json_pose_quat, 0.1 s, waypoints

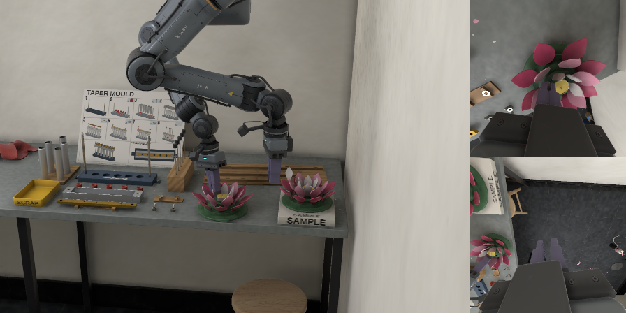R 142 -250 242, 0 0 -100, 0 -100 0, 15. L 9 80 71, 13 -15 -98, 65 -73 20, 4. Base. Camera -158 -1797 898, 11 93 -36, 99 -12 1
{"right": {"position": [0.142, -0.250, 0.242], "rotation": [0.000, 1.000, 0.000, 0.000], "gripper": 0.015}, "left": {"position": [0.009, 0.080, 0.071], "rotation": [0.094, 0.929, 0.355, 0.036], "gripper": 0.004}, "base": [0.000, 0.000, 0.000]}

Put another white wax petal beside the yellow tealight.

{"right": {"position": [0.142, -0.249, 0.242], "rotation": [0.001, 1.000, -0.001, 0.001]}, "left": {"position": [0.009, 0.079, 0.072], "rotation": [0.092, 0.930, 0.355, 0.033], "gripper": 0.014}, "base": [0.001, 0.000, 0.000]}
